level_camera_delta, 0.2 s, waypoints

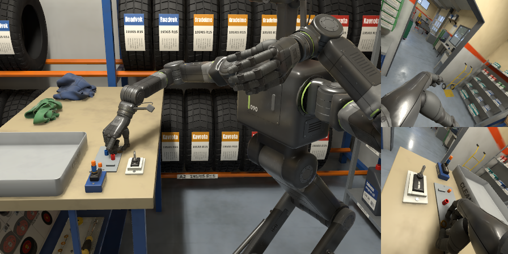R -258 579 1188, -1 100 0, -53 -1 -85, 16, tips 17 25 106, 17 69 107, 6 44 74, -10 41 66, -21 39 59. L 86 144 696, -95 29 8, 7 -4 100, 96, tips 15 12 123, 21 -106 124, 4 -106 125, -13 -107 122, -28 -104 102. Base. Camera 580, 0 37 93, 100 -1 0

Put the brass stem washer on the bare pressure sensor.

R500502500500500500501t500500500i500501501m500500500r500500500l500500499 B500500500
